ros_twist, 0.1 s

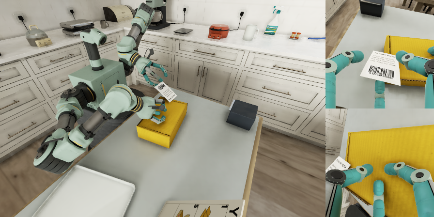R 500 -124 103, 33 64 -69, -31 -61 -72, 24, tips 0 -21 147, 18 7 146, -18 8 146. L 416 42 174, 85 1 -53, 33 -80 50, 59, tips 0 37 147, 32 -19 147, -33 -19 147. Base. Camera 726 -570 555, -34 69 -64, 90 44 -1

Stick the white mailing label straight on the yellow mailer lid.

right_twist: {linear: {x: -0.034, y: -0.003, z: 0.078}, angular: {x: 0.00, y: 0.00, z: 0.00}}
right_gripper: {position: 0.027}
right_thumb: {thumb_x: 0.000, thumb_y: 0.000, thumb_z: 0.000}
right_index: {index_x: -0.003, index_y: 0.013, index_z: 0.003}
right_middle: {middle_x: 0.000, middle_y: 0.000, middle_z: 0.000}
left_twist: {linear: {x: 0.004, y: 0.003, z: 0.000}, angular: {x: 0.00, y: 0.00, z: 0.00}}
left_gripper: {position: 0.059}
left_thumb: {thumb_x: 0.000, thumb_y: 0.000, thumb_z: 0.000}
left_index: {index_x: 0.000, index_y: 0.000, index_z: 0.000}
left_middle: {middle_x: 0.000, middle_y: 0.000, middle_z: 0.000}
cmd_vel: {linear: {x: 0.000, y: 0.000}, angular: {z: 0.00}}
